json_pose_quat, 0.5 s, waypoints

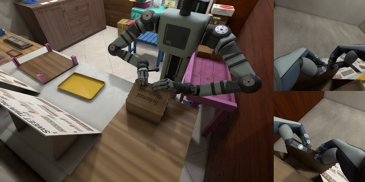R 472 -9 925, 75 53 -41, 47 3 88, 0, tips 15 36 103, 20 44 104, 4 46 104, -10 47 102. L 463 32 935, 48 -84 -24, -49 -3 -87, 4, tips 13 -25 103, 17 -40 105, 3 -44 103, -10 -43 102. Base. Camera 911 186 1380, -60 -33 -73, -51 86 3
{"right": {"position": [0.472, -0.009, 0.925], "rotation": [0.188, 0.476, 0.691, 0.510], "gripper": 0.000, "thumb": [0.015, 0.036, 0.103], "index": [0.020, 0.044, 0.104], "middle": [0.004, 0.046, 0.104], "ring": [-0.010, 0.047, 0.102]}, "left": {"position": [0.463, 0.032, 0.935], "rotation": [0.019, -0.368, 0.695, -0.618], "gripper": 0.004, "thumb": [0.013, -0.025, 0.103], "index": [0.017, -0.040, 0.105], "middle": [0.003, -0.044, 0.103], "ring": [-0.010, -0.043, 0.102]}, "base": [0.000, 0.000, 0.000]}

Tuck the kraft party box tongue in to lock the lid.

{"right": {"position": [0.472, -0.009, 0.924], "rotation": [0.188, 0.476, 0.692, 0.509], "thumb": [0.016, 0.055, 0.093], "index": [0.016, 0.029, 0.097], "middle": [0.004, 0.042, 0.102], "ring": [-0.010, 0.045, 0.101]}, "left": {"position": [0.461, 0.033, 0.944], "rotation": [0.019, -0.368, 0.694, -0.619], "gripper": 0.045, "thumb": [0.013, -0.003, 0.104], "index": [0.017, -0.062, 0.106], "middle": [0.003, -0.063, 0.105], "ring": [-0.010, -0.060, 0.102]}}
